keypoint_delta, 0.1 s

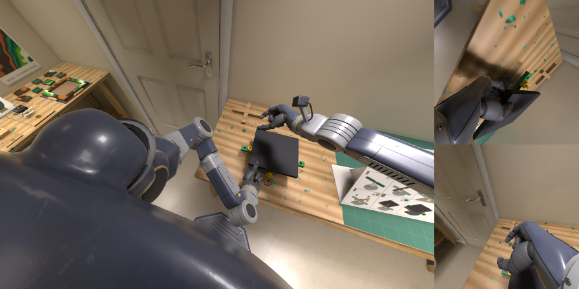R 164 404 357, -65 72 22, 32 0 95, 23, tips 15 20 124, 15 74 125, 6 43 74, -10 40 66, -21 39 60. L 169 560 262, 54 -15 83, 5 -98 -21, 12, tips 18 -44 122, 24 -73 126, 6 -69 127, -10 -42 60, -21 -40 55. Base. Head 34 57. Camera 677, 0 84 54, 100 0 0

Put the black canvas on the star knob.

R500500500499500495502500504t500500500i500500500m500500500r500501500l500500500 L500508500499510503500487498t501484492i500503499m500514495r500500499l500500500 B500500500
